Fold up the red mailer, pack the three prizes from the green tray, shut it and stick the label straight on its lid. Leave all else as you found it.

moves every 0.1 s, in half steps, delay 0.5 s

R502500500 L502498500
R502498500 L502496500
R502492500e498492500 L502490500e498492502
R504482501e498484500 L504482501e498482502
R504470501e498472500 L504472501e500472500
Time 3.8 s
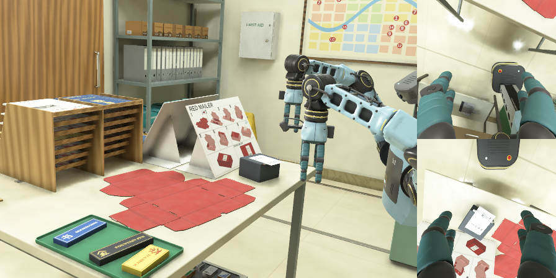C514 R579570622500600500479500402112t519434631i519566631m481566631r481434631e646534652 L572579514500600500521500598112t519566631i519434631m481434631r481566631e625551466

R504462501e498462500 L504462501e500462500
R502452502e498454500 L502452502e498452502
R502444502e498448498 L502442502e497444503
R502434502e497446495 L502434502e499440506
R504434501e497446495 L502434500e499442504
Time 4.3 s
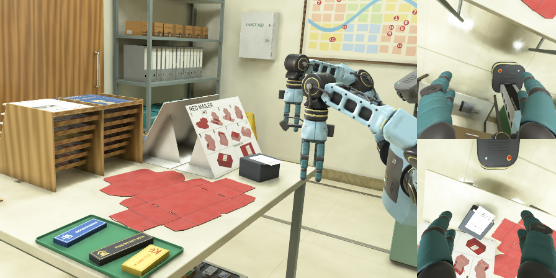C514 R579569621500600500479500402112t519434631i519566631m481566631r481434631e646532652 L572578514500600500521500598112t519566631i519434631m481434631r481566631e625549466

R504440501e497446497 L502440500e500444502
R504442501e498446500 L502442500e498444502
R502444500e498446500 L502444500e498444502
R502442500e498446500 L504442501e498444502
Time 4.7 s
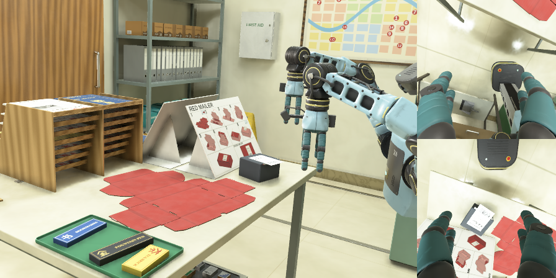C514 R579561622500600500479500402112t519434631i519566631m481566631r481434631e646524652 L572570514500600500521500598112t519566631i519434631m481434631r481566631e625540466

R502446500e498446500 L504446501e500444500
R502444500e498446500 L504444501e500444502
R503444503e498446500 L502442502e498444502
R503444503e498446500 L502442502e498444502
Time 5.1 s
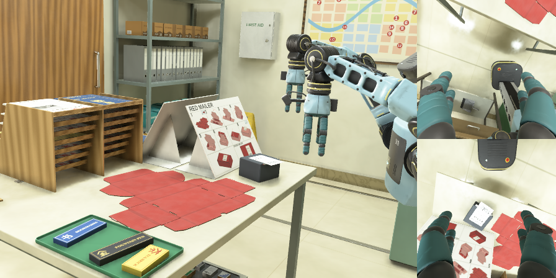C514 R579551622500600500479500402112t519434631i519566631m481566631r481434631e646514652 L572560514500600500520500598112t519566631i519434631m481434631r481566631e625531467

R503446503e498446500 L502446502e498446502
R502444500e498446500 L504444501e500446502
R502446500e498446500 L504444501e500446500
R502442500e498446500 L504442501e500444502
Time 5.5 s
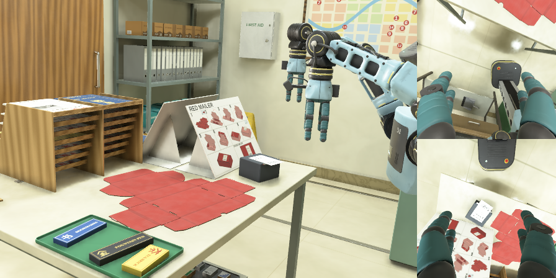C514 R579541621500600500479500402112t519434631i519566631m481566631r481434631e646505652 L572550514500600500520500598112t519566631i519434631m481434631r481566631e625522467

R504446501e498446500 L502444500e500444502
R504446501e498446500 L502446500e498446502
R504446501e498446500 L502444502e498446502
R502444502e498446500 L503444503e498444502
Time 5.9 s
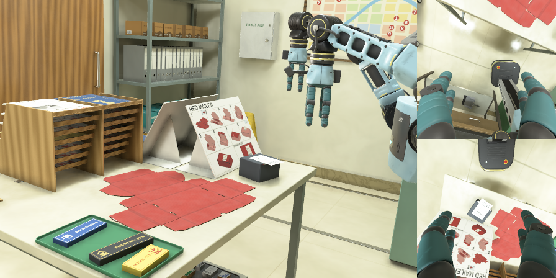C514 R579533622500600500479500402112t519434631i519566631m481566631r481434631e646499652 L572542514500600500521500598112t519566631i519434631m481434631r481566631e625515467

R502442502e498446500 L504442501e500442502
R503444503e498446500 L504444501e500444502
R504444501e498446500 L504444501e500446502
R504446501e498446500 L502446500e498446502
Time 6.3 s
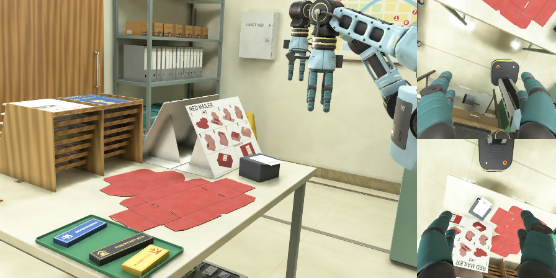C514 R579523621500600500479500402112t519434631i519566631m481566631r481434631e646487652 L572532514500600500520500598112t519566631i519434631m481434631r481566631e625504467

R502446500e498446500 L502444500e498444502
R502444500e498446500 L502444500e498444502
R504444501e498446500 L503442503e498444502
R504444501e498446500 L503444503e498444502
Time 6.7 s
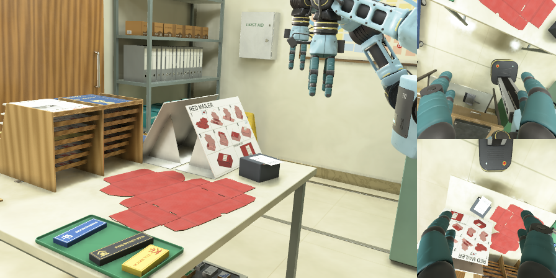C514 R579514622500600500479500402112t519434631i519566631m481566631r481434631e646478652 L572523514500600500520500598112t519566631i519434631m481434631r481566631e625494467

R503446503e498446500 L503446503e500444502
R503450503e498446502 L504450501e500446500
R503456503e499448504 L504456501e498448498
R504464501e499456504 L502464500e498458498
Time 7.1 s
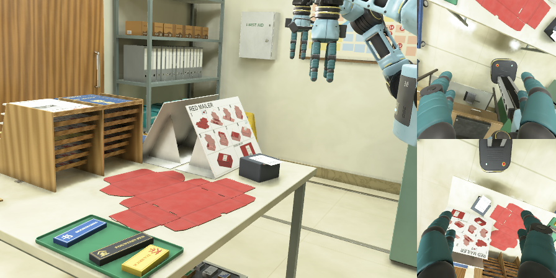C514 R579506621500600500479500402112t519434631i519566631m481566631r481434631e646471652 L572515514500600500521500598112t519566631i519434631m481434631r481566631e625488467

R504474501e498470502 L502474500e498472500
hold
hold
hold
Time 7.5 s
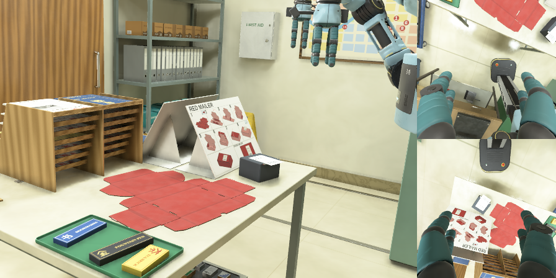C514 R579497622500600500479500402112t519434631i519566631m481566631r481434631e646462652 L572506514500600500521500598112t519566631i519434631m481434631r481566631e625478467

hold
hold
hold
hold
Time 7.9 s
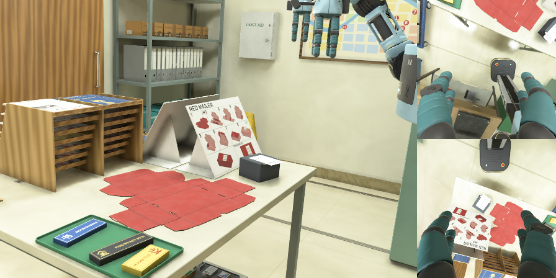C514 R579493622500600500479500402112t519434631i519566631m481566631r481434631e647456653 L572502514500600500521500598112t519566631i519434631m481434631r481566631e625473466

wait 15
R502500500
R499506494496496499500
R496518481486488499500
R494534462474476496500
R491548441462464495500 L503498503
R492558420448456496500e463538526
R492562402433450497500e457550533
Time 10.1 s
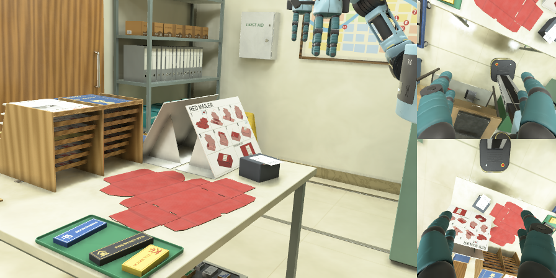C514 R579493621500600500480500402112t519434631i519566631m481566631r481434631e646456652 L572501514500600500521500598112t519566631i519434631m481434631r481566631e625473466

R496560384418446500500e452564540
R498550374405448505500e448582548
R499534370391454512500e451598554
R495512380381468518500e456612560
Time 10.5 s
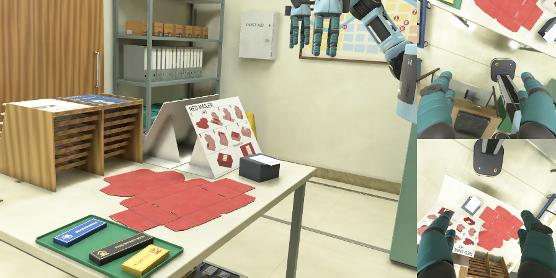C514 R577498614503599486493486401112t519434631i519566631m481566631r481434631e644459655 L572501514500600500520500598112t519566631i519434631m481434631r481566631e625473466

R484490398374484520500e463624561
R470476425376504523500e474636562
R452474458380524522500e485646558
R436482494391544520500e500652555
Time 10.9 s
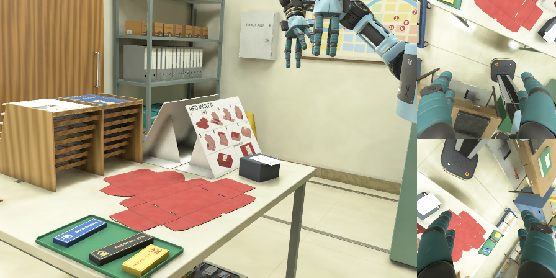C514 R576508591515579441524439425112t519434631i519566631m481566631r481434631e634472662 L572501514500600500521500598112t519566631i519434631m481434631r481566631e625473466

R421502529406560515500
R414530560424574509500
R412564589442584501500
R416602608463588492500e566648536
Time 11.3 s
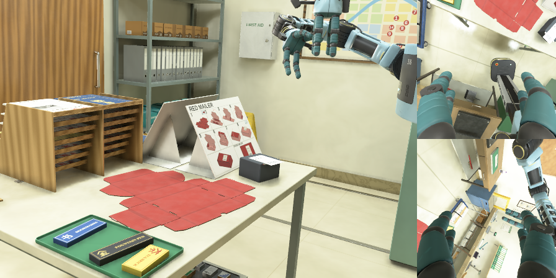C514 R573506576514533407536410474112t519434631i519566631m481566631r481434631e629486669 L572501514500600500521500598112t519566631i519434631m481434631r481566631e625473466

R429640621484590482500e581634531
R448678630505586470500e593618525
R470718641533582456500e607600527
R493744646560570442500e605572524
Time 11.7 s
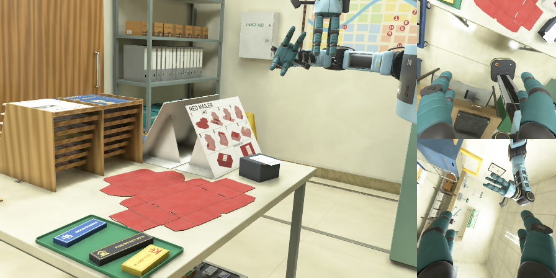C514 R557507581476479405542410510112t519434631i519566631m481566631r481434631e632517679 L572501514500600500521500598112t519566631i519434631m481434631r481566631e625473466

R516742643583552433500e587538524
R541716633591528426500e561508522
R563676621591508424500e539490519
R579638612583494425500e523478518
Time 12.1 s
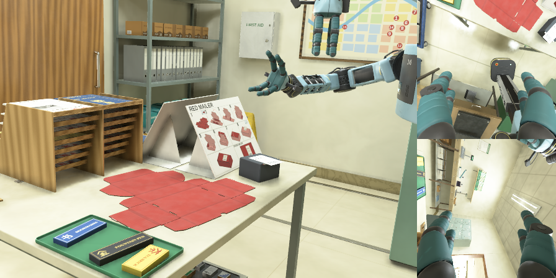C514 R545533602432483429531405493112t519434631i519566631m481566631r481434631e647537684 L572501514500600500521500598112t519566631i519434631m481434631r481566631e625473466

R593606603574484427500e513474515
R605578596564478428500e509474514
R612554585554472432500e506478512
R612536575545470437500
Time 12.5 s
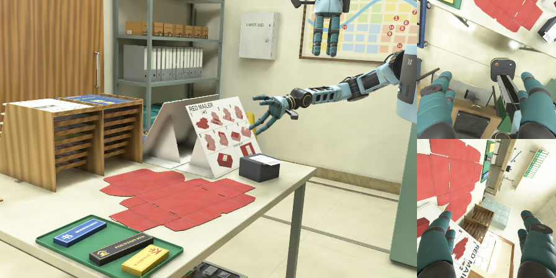C514 R549571625422541452490416446112t519434631i519566631m481566631r481434631e659541688 L572501514500600500520500598112t519566631i519434631m481434631r481566631e625473466

R607520563536468443500
R596508555526470449500
R586500546520474455500
R572494537515478462500
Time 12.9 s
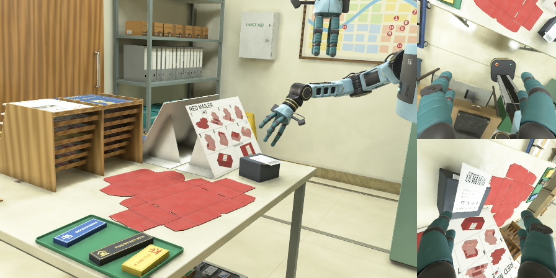C514 R566587642451582469471451418112t519434631i519566631m481566631r481434631e662537691 L572501514500600500520500598112t519566631i519434631m481434631r481566631e625473466

R555494527511482472500
R537494517506488481500
R521496509
R509498504501498494500
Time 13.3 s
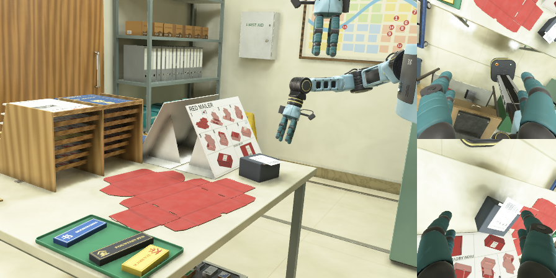C514 R583590652481596479475475407112t519434631i519566631m481566631r481434631e663533693 L572501514500600500521500598112t519566631i519434631m481434631r481566631e625473466

R504498501
hold
hold
hold
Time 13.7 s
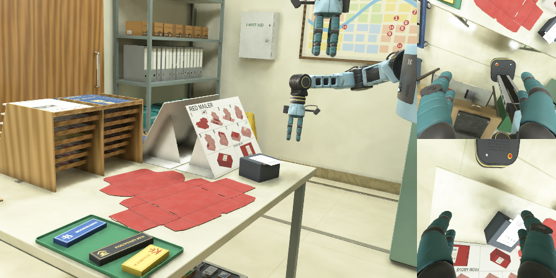C514 R590589655495598483480482404112t519434631i519566631m481566631r481434631e664531694 L572501514500600500521500598112t519566631i519434631m481434631r481566631e625473466

hold
R504498499
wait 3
Rt500502500i500498500m500498500r500502500 L499536504500538500500t500498500i500502500m500502500r500497500e484528490
R502498498502498500500t500512500i500488500m500488500r500512500 L496570509500578500500t500488500i500512500m500512500r500488500
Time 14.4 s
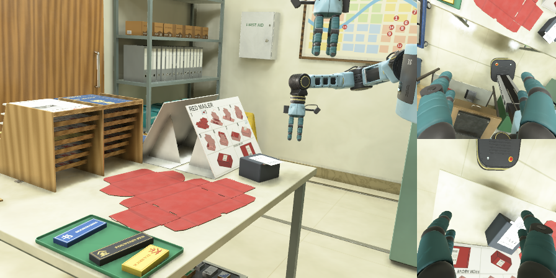C514 R590589656497598483480482404112t519434631i519566631m481566631r481434631e664531693 L572501514500600500521500598112t519566631i519434631m481434631r481566631e625473466

Rt500512500 L493600513500610500500t500488500i500512500m500512500r500488500
Rt500511500i500489500m500489500r500511500 L491608514500620500500t500489500i500511500m500511500r500489500
R502498500500500500500t500511500i500489500m500489500r500511500 L491610514502620500500t500489500i500511500m500511500r500489500e481546483
Rt500511497i500489499m500489499r500511499 L493610515502620500500t500489497i500511499m500511499r500489498e485540486
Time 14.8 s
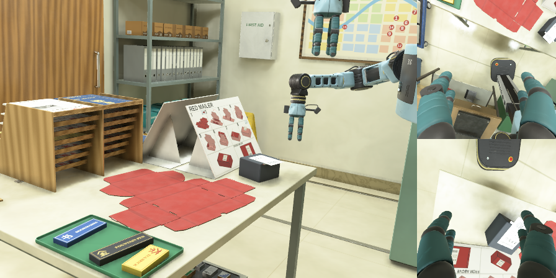C514 R591589656496598483480482404112t519434631i519566631m481566631r481434631e664531694 L572502515500600500524500597112t519566631i519434631m481434631r481566631e625473466

Rt500511492i500489495m500489495r500511495 L494610515503622503500t500489491i500511494m500511494r500489493e486538491
Rt500515484i500489488m500489488r500511488 L494610515503622503500t500485485i500512488m500512488r500487487
Rt500515483i500484482m500484482r500516482 L493612515505622503500t500485484i500516483m500516483r500484483
Rt500509490i500486485m500486485r500514485 L493614515505620505500t500491491i500511489m500511489r500489490
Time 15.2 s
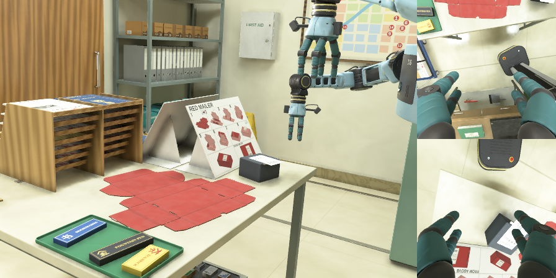C514 R591589655497599484481483403086t519449631i519552631m481552631r481448631e664531694 L570519517500600499578500563086t519551631i519448631m481448631r481552631e620482463

Rt500502500i500493497m500493497r500507497 L493618513507620506500t500498499i500508497m500508497r500493497
Rt500501498i500497496m500497496r500503496 L493618513510620509500t500499498i500503496m500503496r500497496
Rt500506497i500494498m500494498r500506498 L493620513512622509500t500495497i500506497m500506497r500494497
Rt500512493i500485492m500485492r500516492 L491620514514622509500t500488494i500515493m500515493r500485493
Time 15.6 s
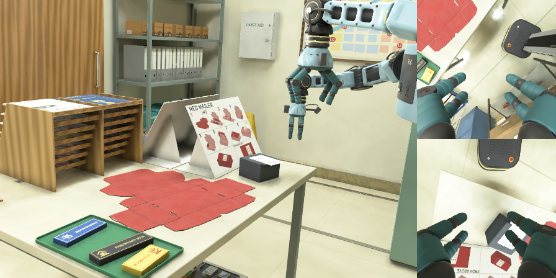C514 R591589656497599483480483403052t519468617i519537622m481537622r481463622e664531694 L568538520499600501600501498052t519532617i519464622m481464622r481535621e618489461

Rt500501499i500498498m500498498r500502498 L491622514514622509500t500499499i500501499m500501499r500499499
Rt500496501i500504499m500504499r500496499 L491622514514620509500t500496497i500508494m500508494r500493494
L491622514514620509500t500506501i500493499m500493499r500507500
L491614512512614509500i500494500m500494500
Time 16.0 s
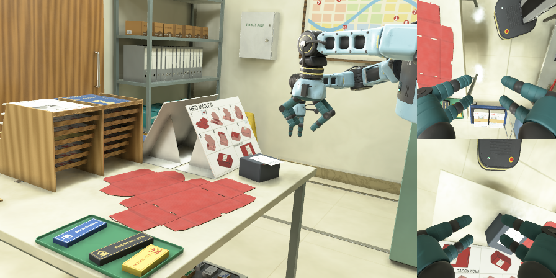C514 R591589656497599483480483403038t519473613i519528614m481528614r481472614e664531694 L567558522498600506576505435039t519527613i519472615m481472615r481527614e616497460

L494582509508582508500t500505502r500507502
L497544503
hold
L502500498502502502500
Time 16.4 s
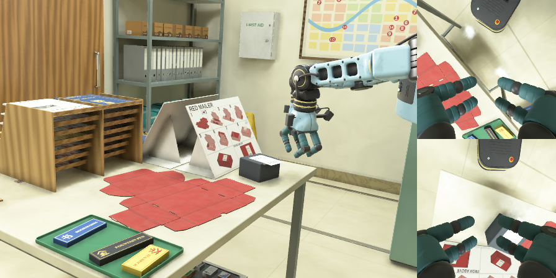C514 R591589656497599483480483403035t519474612i519525611m481525611r481475611e664531694 L565578525502599514516514402027t519523610i519479610m481479610r481521610e612503461

L502498498
hold
hold
B501502499
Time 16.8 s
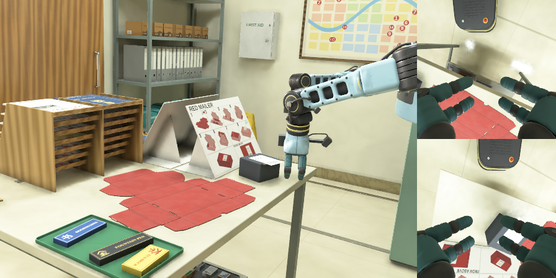C514 R591589656497599483480483403038t519473612i519527611m481527611r481473611e664531694 L564589526504599517480517403038t519527612i519473612m481473612r481527612e609507463

B503506496
B507513491
B511521487
B515529482
B519536478
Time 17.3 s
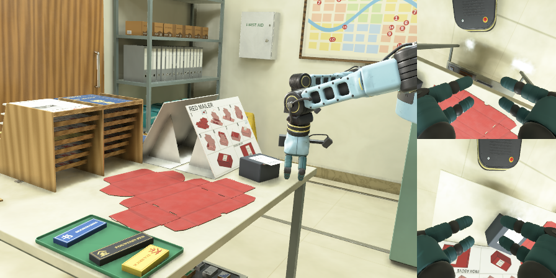C514 R591589656497599483480483403038t519473612i519527611m481527611r481473611e664531694 L564589526504598517480518404038t519527612i519473612m481473612r481527612e610507463

B523542473
B526548470
R500500498 B528552467
B530556464
